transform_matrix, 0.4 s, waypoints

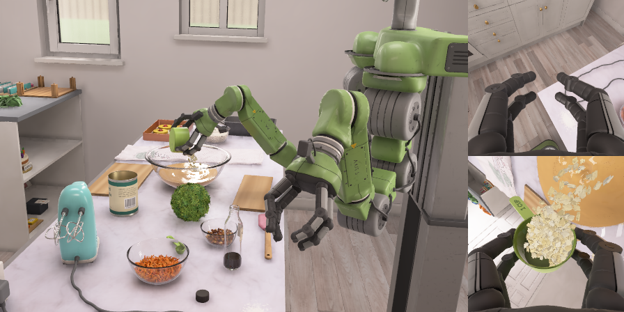R 656 -222 1074, 76 -18 -63, -31 75 -59, 78, tips 19 -49 147, 18 45 147, -18 44 147, -18 -47 146. L 305 579 1154, 36 61 -71, 86 -50 0, 31, tips 18 24 147, 18 -23 147, -18 -24 147, -18 23 147. Base. Camera 328 1319 1519, 9 -95 -30, -99 -10 3
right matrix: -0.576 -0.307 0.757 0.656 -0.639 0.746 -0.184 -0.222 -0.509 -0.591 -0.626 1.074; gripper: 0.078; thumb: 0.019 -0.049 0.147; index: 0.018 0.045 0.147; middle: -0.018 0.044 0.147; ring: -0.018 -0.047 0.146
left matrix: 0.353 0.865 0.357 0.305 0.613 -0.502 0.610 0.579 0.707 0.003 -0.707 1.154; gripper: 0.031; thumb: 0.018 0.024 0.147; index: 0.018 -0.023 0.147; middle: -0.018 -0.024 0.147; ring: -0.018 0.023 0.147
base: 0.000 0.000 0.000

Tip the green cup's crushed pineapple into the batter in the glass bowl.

right matrix: -0.570 0.000 0.821 0.648 -0.463 0.826 -0.321 -0.230 -0.679 -0.563 -0.472 1.077; gripper: 0.063; thumb: 0.019 -0.040 0.146; index: 0.018 0.027 0.145; middle: -0.018 0.027 0.145; ring: -0.018 -0.028 0.144
left matrix: 0.353 0.865 0.357 0.304 0.612 -0.502 0.611 0.579 0.708 0.003 -0.707 1.154; ring: -0.018 0.024 0.147
